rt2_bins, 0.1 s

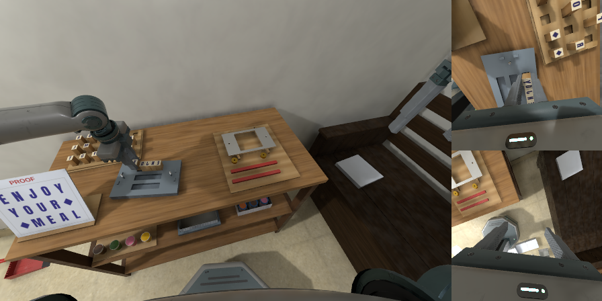R 388 -473 325, 0 0 -100, -30 -96 0, 102. L 537 317 66, 12 0 -99, 99 0 12, 23. Base. Camera 132 -6 589, 65 -4 -76, -6 -100 0

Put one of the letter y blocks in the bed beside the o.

0 128 128 128 128 128 128 52 128 128 126 128 128 128 225 128 128 128
